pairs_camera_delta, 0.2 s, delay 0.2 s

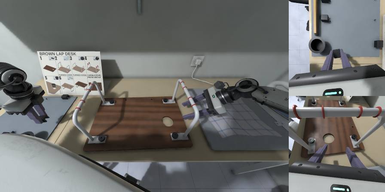R 226 80 532, -65 42 63, 23 -68 69, 80. L -518 111 484, -28 71 65, -13 -70 71, 27. Base. Head 22 45. Camera 502, 0 -71 -70

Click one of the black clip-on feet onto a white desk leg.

R: position x=+0 y=+0 z=+0 | L: position x=+39 y=-45 z=+22 rotation rx=+0.1 ry=+5.9 rz=+5.7 grip=-27 | base forward=+0 left=+0 turn_left=+0.0 | head pan=-0.1 tilt=+0.0
